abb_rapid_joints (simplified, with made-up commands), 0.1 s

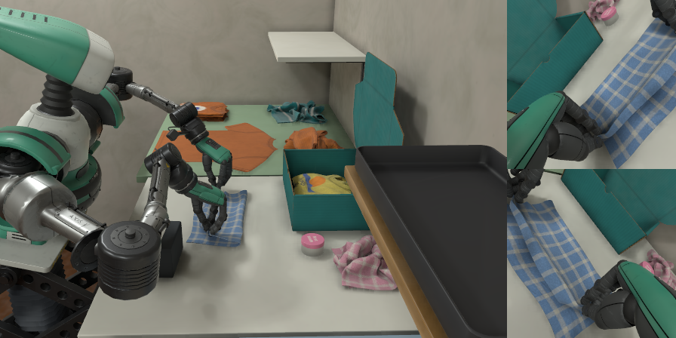R joints 91 39 -82 135 47 -85 70, 415 -2 836, -1 -1 -100, 92 40 -1, 0, tips 15 41 125, 22 52 126, 5 51 125, -12 47 122, -27 49 109. L joints 59 95 -50 142 67 -52 36, 423 234 835, 0 -1 -100, -93 37 0, 0, tips 15 -39 125, 21 -54 126, 4 -48 126, -12 -47 122, -28 -49 109. Torso joints 147. Base. Camera 502 -1009 1418, 2 92 -40, 100 -2 0
T_ROB_R: MoveAbsJ [90.6,39.2,-82.1,134.7,47.0,-84.6,70.5], v10, fine, tool0;
T_ROB_R: g_MoveTo 0.0;
T_ROB_R: Set_thumb [14.5,41.3,124.5];
T_ROB_R: Set_index [22.0,52.2,126.2];
T_ROB_R: Set_middle [4.6,50.8,124.9];
T_ROB_R: Set_ring [-12.2,46.6,121.6];
T_ROB_R: Set_little [-27.3,48.7,108.8];
T_ROB_L: MoveAbsJ [58.7,94.6,-50.1,142.3,66.9,-51.6,35.6], v10, fine, tool0;
T_ROB_L: g_MoveTo 0.0;
T_ROB_L: Set_thumb [15.3,-39.1,125.1];
T_ROB_L: Set_index [20.9,-53.6,126.5];
T_ROB_L: Set_middle [3.6,-48.2,126.1];
T_ROB_L: Set_ring [-12.4,-46.7,121.6];
T_ROB_L: Set_little [-27.9,-49.0,109.5];
Set_torso [147.4];
Set_base [0.0,0.0,0.0];

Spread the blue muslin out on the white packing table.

T_ROB_R: MoveAbsJ [91.0,39.1,-81.3,135.0,48.2,-85.3,70.4], v40, fine, tool0;
T_ROB_R: Set_thumb [20.8,80.3,102.7];
T_ROB_R: Set_index [18.3,27.9,113.8];
T_ROB_R: Set_middle [5.0,40.8,119.2];
T_ROB_R: Set_ring [-12.2,46.5,121.6];
T_ROB_R: Set_little [-27.1,48.5,108.7];
T_ROB_L: MoveAbsJ [59.4,95.6,-49.4,142.8,68.6,-51.9,35.1], v40, fine, tool0;
T_ROB_L: Set_thumb [20.9,-80.4,101.8];
T_ROB_L: Set_index [19.0,-28.4,113.9];
T_ROB_L: Set_middle [5.3,-35.8,118.7];
T_ROB_L: Set_ring [-12.5,-46.6,121.6];
Set_base [0.1,-0.1,0.0];
